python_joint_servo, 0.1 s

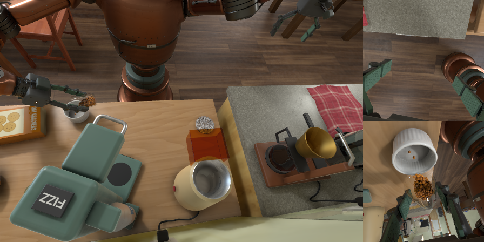R joints 69 64 -51 75 -51 89 -85, 593 -180 101, -25 69 -68, -94 -34 0, 59. L joints 127 40 75 104 53 100 53, 256 664 299, 0 0 -100, 0 -100 0, 138. Torso joints 283. Camera 986 133 797, -45 13 -88, -4 99 16
right.servo_j([1.200, 1.119, -0.898, 1.317, -0.883, 1.559, -1.481])
right.gripper.move(0.059)
left.servo_j([2.216, 0.693, 1.309, 1.811, 0.925, 1.746, 0.922])
left.gripper.move(0.138)
torso.move(0.283)

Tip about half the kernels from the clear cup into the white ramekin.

right.servo_j([1.187, 1.116, -0.890, 1.309, -0.866, 1.560, -1.492])
right.gripper.move(0.056)
